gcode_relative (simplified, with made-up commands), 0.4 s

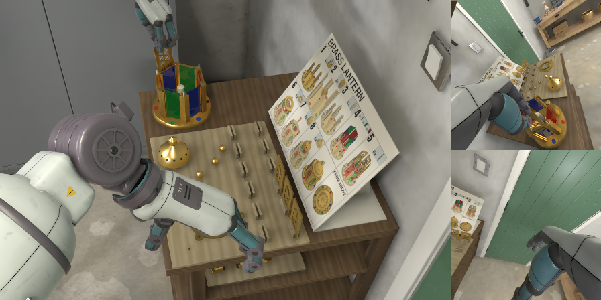R 491 -488 429, 0 -1 -100, 90 -44 0, 119, tips 21 -14 152, 30 130 154, 6 130 155. L 607 276 208, 11 -2 -99, -42 91 -6, 0, tips 21 -47 152, 30 -64 154, 6 -66 154. Base. Camera 382 -878 1109, 22 62 -75, 95 -32 2

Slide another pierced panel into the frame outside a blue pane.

T2 G91 G1 X5.6 Y2.4 Z-9.5 A-1.7 B2.9 C0.7 S0.0
